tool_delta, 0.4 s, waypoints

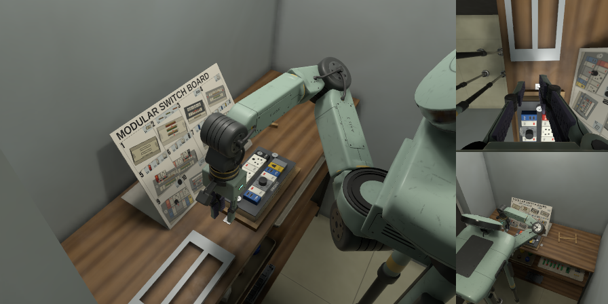R 0 653 480, 1 100 1, -82 0 58, 26. Base. Camera 1566, 1 69 73, 100 -1 0

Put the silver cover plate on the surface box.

R648506511499501499500 B500500500
